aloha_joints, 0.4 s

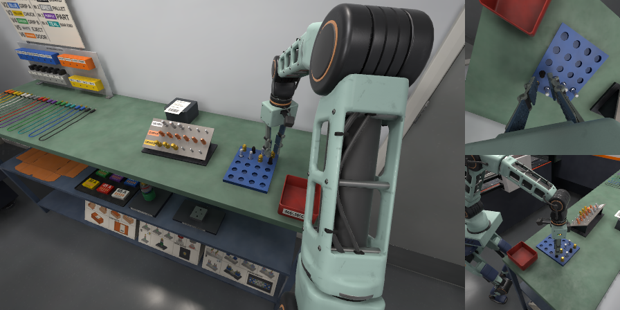R joints 17 30 8 88 -4 63 -24, 553 -101 79, 0 1 -100, -28 96 1, 27. Torso joints 298. Base. Camera 3 123 562, 74 -11 -66, -15 -99 0
[0.296, 0.519, 0.141, 1.530, -0.069, 1.101, -0.427, 0.19, 0.298, 0.000, 0.000, 0.000]

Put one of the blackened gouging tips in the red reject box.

[0.295, 0.529, 0.138, 1.544, -0.073, 1.076, -0.426, 0.19, 0.298, 0.000, 0.000, 0.000]
